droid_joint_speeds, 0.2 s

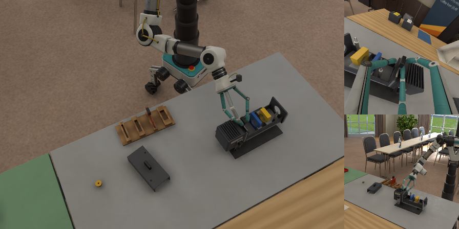R joints 14 36 -12 97 3 -54 136, 712 -497 150, 81 -29 -52, -37 -93 -7, 23, tips 0 -24 200, 19 11 200, -4 6 196. Torso joints 425. Base. Camera 959 -1160 1291, -36 38 -85, 75 66 -3

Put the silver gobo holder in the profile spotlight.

[0.00, 0.00, 0.00, 0.00, 0.00, 0.00, 0.00, 0.70, 0.000, 0.000, 0.000, 0.000, 0.000, 0.000, -0.034, 0.011, 0.001, 0.000, 0.000, 0.000, 0.00]
